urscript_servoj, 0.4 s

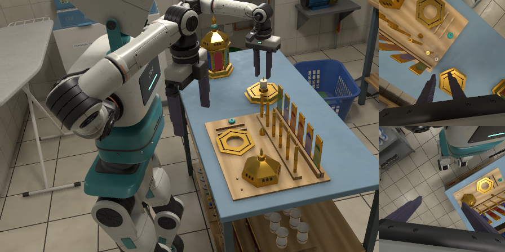R joints 155 48 -116 111 -43 100 -104, 320 -220 402, 0 0 -100, 32 95 0, 128. L joints 113 65 -114 90 -81 87 -91, 472 419 175, 0 1 -100, -92 40 0, 37. Torso joints 391. Base. Camera 534 -1049 982, -21 79 -58, 98 19 -10
servoj([2.7131, 0.8307, -2.0285, 1.9295, -0.7444, 1.7503, -1.8157]) # right
rq_move(0) # right
servoj([1.9809, 1.1364, -1.9980, 1.5775, -1.4130, 1.5207, -1.5834]) # left
rq_move(181) # left
set_torso([0.391])
set_base([0.000, 0.000, 0.0000])

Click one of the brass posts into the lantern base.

servoj([1.9696, 1.0197, -1.9391, 1.6792, -1.3711, 1.5201, -1.3666]) # left
rq_move(192) # left
